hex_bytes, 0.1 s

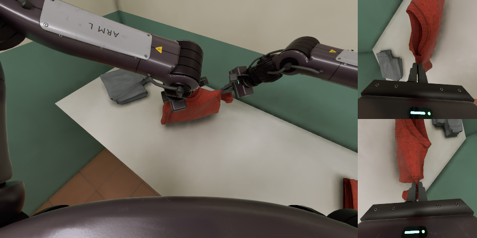R 204 423 459, -36 83 43, -26 -53 81, 4. L -22 400 377, -11 84 52, 25 53 -81, 3. Base. Head 0 54. Camera 637, 0 82 58, 100 0 0

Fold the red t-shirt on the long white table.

80180E80B800800800F1D8027ED80D800800800FE67E87F3807800800
